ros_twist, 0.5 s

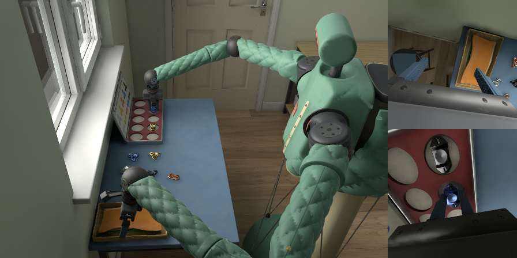R 871 -441 34, 0 0 -100, -98 -21 0, 29. L 748 475 212, 26 5 -97, 20 -98 0, 110. Base. Camera 427 1175 1217, 10 -77 -63, -99 -14 2

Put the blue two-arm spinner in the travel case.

right_twist: {linear: {x: -0.001, y: 0.000, z: -0.019}, angular: {x: 0.00, y: 0.00, z: 0.00}}
right_gripper: {position: 0.020}
left_twist: {linear: {x: 0.000, y: 0.000, z: 0.000}, angular: {x: 0.00, y: 0.00, z: 0.00}}
left_gripper: {position: 0.110}
cmd_vel: {linear: {x: 0.000, y: 0.000}, angular: {z: 0.000}}
